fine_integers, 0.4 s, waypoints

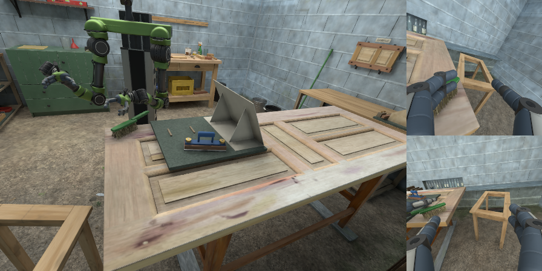R 473 -285 997, 88 45 -17, 46 -89 0, 124, tips 0 -71 146, 12 70 147, -12 70 146. L 592 58 928, 98 -13 -14, -9 -95 29, 62, tips 0 40 145, 12 -38 146, -12 -39 147. Base. Camera 1548 512 1373, -86 5 -51, 0 100 10
47333,-28452,99683,-21341,-5165,-17959,12408,0,-7147,14573,1152,6978,14653,-1151,6963,14636,59162,5761,92760,21776,1784,18440,6164,0,4011,14540,1151,-3840,14646,-1152,-3885,14667,0,0,0

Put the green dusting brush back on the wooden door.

47343,-28461,99674,-21356,-5177,-17951,12415,0,-7142,14578,1151,7041,14645,-1152,6997,14625,59253,11267,91189,25496,-3967,14016,6209,0,4035,14542,1151,-3874,14649,-1151,-3888,14669,-1,-3,2
